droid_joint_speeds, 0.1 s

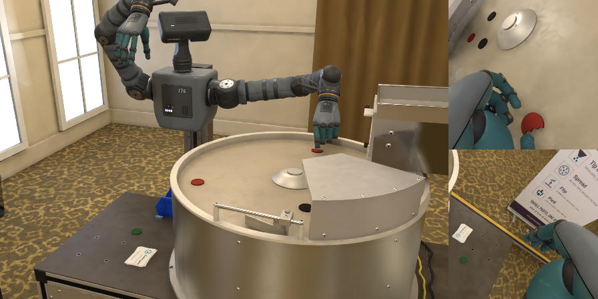R joints 144 10 -81 68 -78 107 -119, 383 6 1378, 0 0 -100, 100 0 0, 96, tips 15 -12 123, 21 106 124, 4 106 125, -13 107 122, -28 104 102. L joints 66 107 -48 79 106 -75 -21, 323 560 1137, 0 0 -100, -100 -6 0, 21, tips 16 -21 106, 17 -72 107, 6 -43 75, -10 -40 66, -21 -39 60. Torso joints 766. Camera 1571 684 1611, -88 -30 -37, -32 95 0

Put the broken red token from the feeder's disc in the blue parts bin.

[0.00, 0.00, 0.00, 0.01, 0.00, 0.00, 0.00, 0.00, 0.000, 0.000, 0.000, 0.000, 0.000, 0.000, 0.000, 0.000, 0.000, 0.000, 0.000, 0.000, 0.000, 0.000, 0.000, 0.03, 0.06, -0.28, 0.07, 0.12, 0.21, -0.12, 0.78, 0.000, 0.000, 0.000, 0.000, 0.000, 0.000, 0.000, 0.000, 0.000, 0.000, 0.000, 0.000, 0.000, 0.000, 0.000, 0.000]
